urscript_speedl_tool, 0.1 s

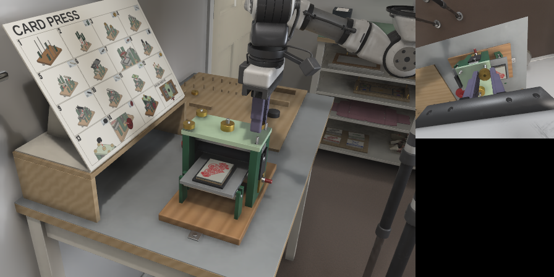R 111 335 679, 0 100 1, -39 0 -92, 24. Base. Camera 550, 2 48 88, 100 -4 0

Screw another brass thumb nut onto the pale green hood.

speedl(in_tool([0.002, 0.007, 0.008, 0.00, 0.00, 0.00]), a=5)
rq_move(228)
set_base([0.000, 0.000, 0.00])
